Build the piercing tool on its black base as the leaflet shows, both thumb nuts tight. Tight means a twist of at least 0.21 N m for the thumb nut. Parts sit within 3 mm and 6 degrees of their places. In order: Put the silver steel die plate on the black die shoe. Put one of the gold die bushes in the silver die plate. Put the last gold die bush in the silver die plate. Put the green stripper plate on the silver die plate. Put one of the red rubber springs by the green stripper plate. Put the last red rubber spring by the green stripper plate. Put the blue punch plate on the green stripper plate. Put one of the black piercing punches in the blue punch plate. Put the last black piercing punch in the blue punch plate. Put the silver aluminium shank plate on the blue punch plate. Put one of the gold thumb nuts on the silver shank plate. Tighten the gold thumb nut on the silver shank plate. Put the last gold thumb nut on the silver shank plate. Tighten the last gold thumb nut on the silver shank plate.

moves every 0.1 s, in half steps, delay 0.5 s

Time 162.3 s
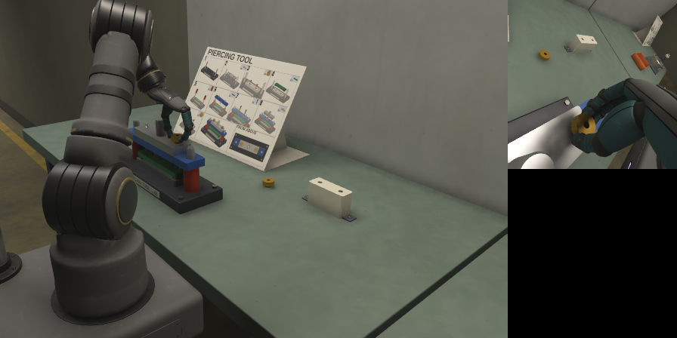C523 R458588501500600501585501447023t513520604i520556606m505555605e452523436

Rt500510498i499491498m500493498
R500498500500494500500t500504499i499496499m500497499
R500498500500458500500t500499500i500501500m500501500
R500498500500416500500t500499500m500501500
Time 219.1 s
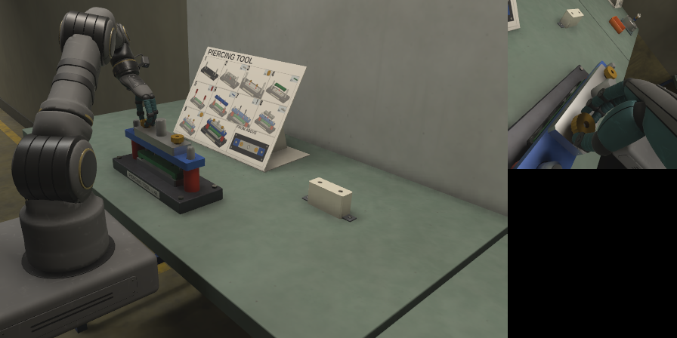C523 R433589528500600500568500426023t513521605i521556606m505556605e426531468

R501498498498364499500t499498500i499504500
R501498498500364500500
R501498498500362500500i499500500
R499498497500362500500
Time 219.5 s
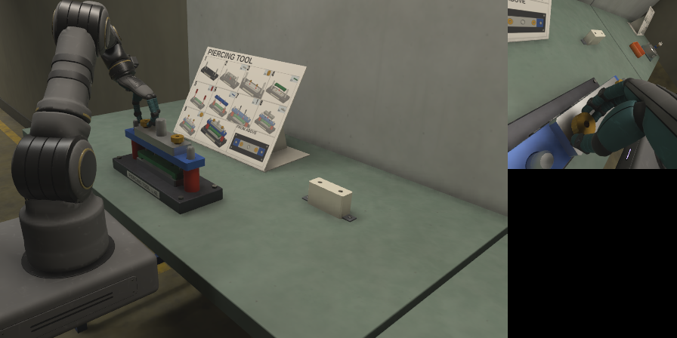C523 R433589528500600501589501455027t514519605i521559606m505559605e425525462

R502498497500366500500
R501498498502380501500
R503498499503396502500
R503496502503410502500i500499499
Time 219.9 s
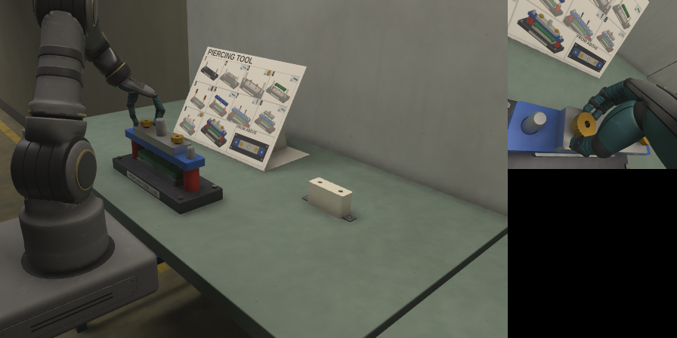C523 R433589528500600500596500529034t513516605i520563606m505563605e427514446

R505496503503416499500m500499500
R506496501503418499500
R503498502503416499500
R502498501502408501500
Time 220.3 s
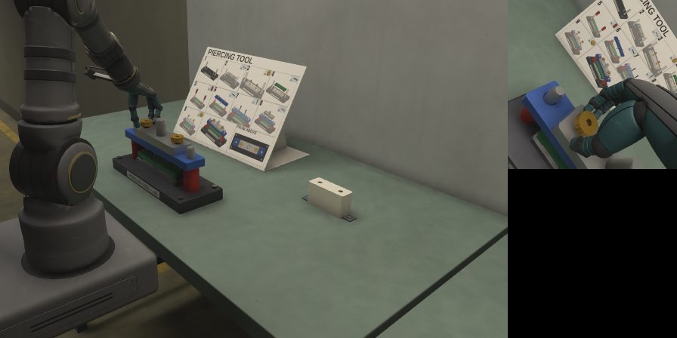C523 R433589527500600498550501587034t513516605i520563606m505563605e427510432

R501498503502392501500
R501498503501376503500e576526556
R502498501501366503500
R502498501501362503500
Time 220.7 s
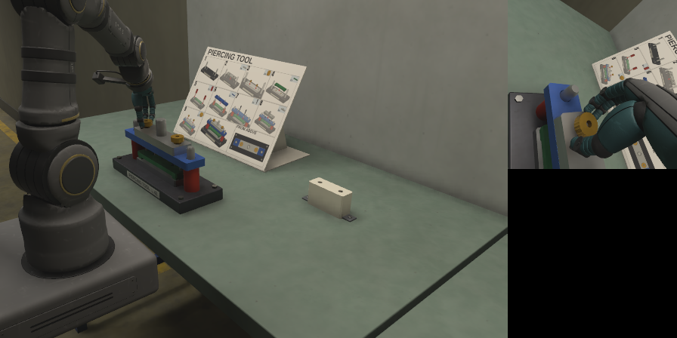C523 R433589527501600499504501600034t513516605i520562605m505563605e429509430

R503498499502362501500
R504500498500362500500
R504500498500362500500
R504502498498362499500
